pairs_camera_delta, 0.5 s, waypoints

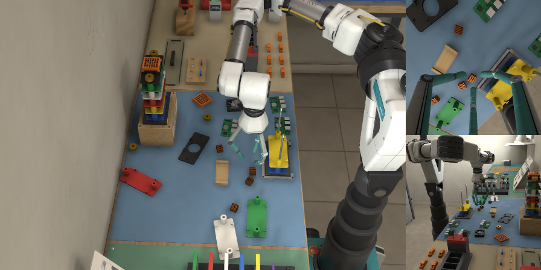R 149 66 1548, 3 66 75, 100 -5 0, 37, tips 0 -25 199, 22 12 199, -22 12 199. Base. Camera 1283, -2 -65 -76

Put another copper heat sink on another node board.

position x=+5 y=+33 z=+13 rotation rx=+0.6 ry=+0.6 rz=+0.9 grip=+1 index index_x=-1 index_y=+0 index_z=+0 middle middle_x=+0 middle_y=+0 middle_z=+0 | base forward=+0 left=+0 turn_left=+0.0
